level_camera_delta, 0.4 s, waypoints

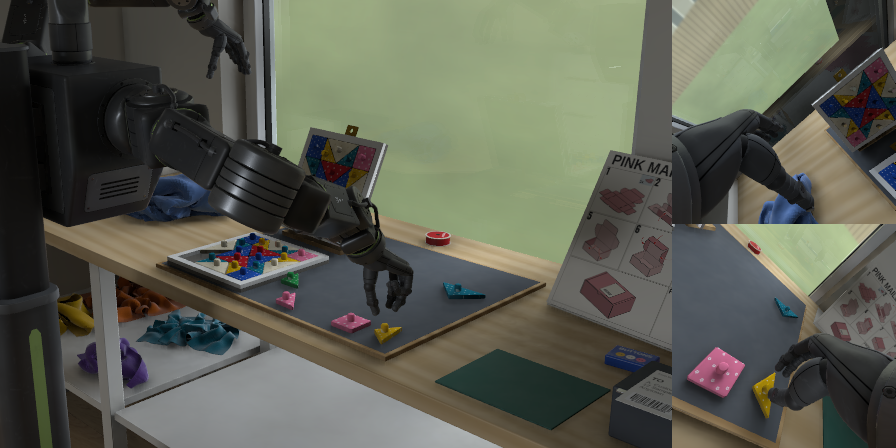R 78 563 1376, 0 100 0, 78 0 63, 22, tips 12 22 104, 20 56 106, 5 57 106, -8 33 55, -18 33 50. L -227 260 1937, 0 100 0, -71 0 -71, 81, tips 13 10 103, 18 -89 104, 3 -90 105, -11 -90 102, -24 -88 86. Base. Camera 624, 0 29 96, 100 0 0

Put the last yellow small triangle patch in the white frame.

R501502495499502500499t500499500i500500500m500500500r500500500l501500499 L500500500500500500500 B500500500
